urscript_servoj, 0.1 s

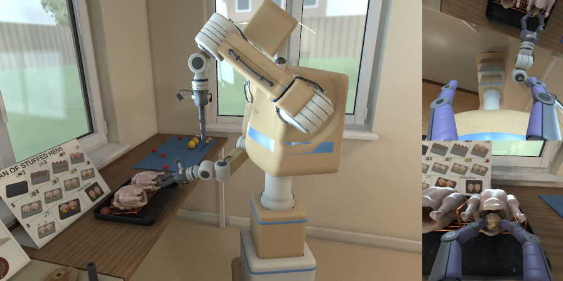R joints 4 4 -46 81 59 -18 102, 483 -233 74, 91 -28 -31, -30 -95 -1, 25, tips 0 -21 146, 0 21 146. L joints 131 -12 -94 89 -77 40 -76, 283 -21 373, 0 0 -100, 0 -100 0, 126, tips 0 75 146, 0 -74 147. Torso joints 587. Base. Camera 303 954 659, -5 -95 -32, -100 6 -3
servoj([0.0747, 0.0748, -0.7992, 1.4076, 1.0226, -0.3212, 1.7878]) # right
rq_move(203) # right
set_thumb([0.000, -0.021, 0.146]) # right
set_index([0.000, 0.021, 0.146]) # right
servoj([2.2839, -0.2146, -1.6352, 1.5462, -1.3467, 0.6910, -1.3235]) # left
rq_move(0) # left
set_thumb([0.000, 0.075, 0.146]) # left
set_index([0.000, -0.074, 0.147]) # left
set_torso([0.587])
set_base([0.000, 0.000, 0.0000])

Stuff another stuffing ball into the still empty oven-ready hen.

servoj([0.0806, 0.0774, -0.7924, 1.4001, 1.0094, -0.3243, 1.7958]) # right
rq_move(234) # right
set_thumb([0.000, -0.015, 0.144]) # right
set_index([0.000, 0.012, 0.143]) # right
set_base([0.000, 0.000, 0.0001])
